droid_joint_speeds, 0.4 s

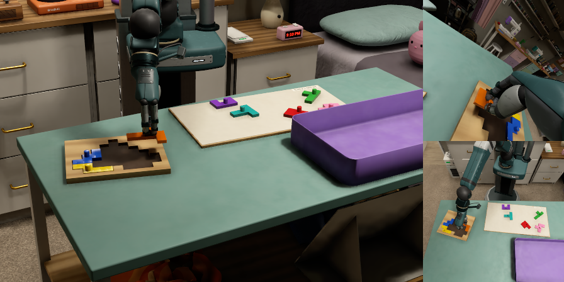R joints 11 37 81 25 -1, 726 -113 76, -1 -1 -100, 98 -18 -1, 4, tips 15 38 124, 24 57 125, 6 57 125. Torso joints 485. Camera 2045 -248 712, -87 18 -45, 20 98 1

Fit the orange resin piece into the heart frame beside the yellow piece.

[0.19, 0.47, -0.70, 0.23, -0.01, 1.00, -0.002, -0.003, 0.003, 0.000, 0.000, 0.000, 0.000, 0.000, 0.000, 0.000]
